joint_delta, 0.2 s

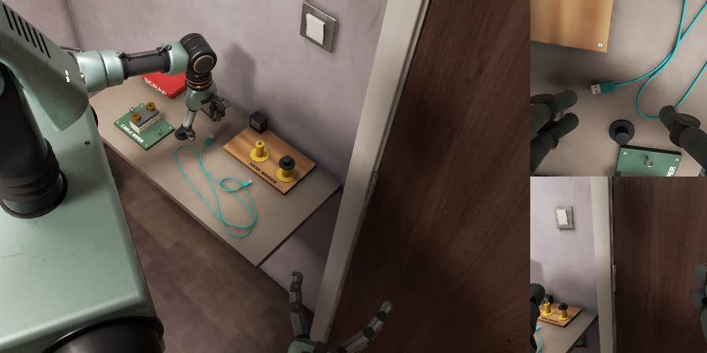R joints -32 9 126 99 -40 0, 410 -94 335, 70 71 7, 71 -70 4, 126, tips 0 -75 146, 12 74 147, -12 74 147. L joints -6 49 81 51 -78 25, 378 540 82, 0 0 -100, -85 -52 0, 71, tips 0 45 145, 12 -44 146, -12 -43 146. Torso joints 882. Base. Camera 134 -403 1195, 24 54 -81, 93 -38 2

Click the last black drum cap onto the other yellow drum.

L436561470579571426501t500500500i500500500m500500500 B500500500
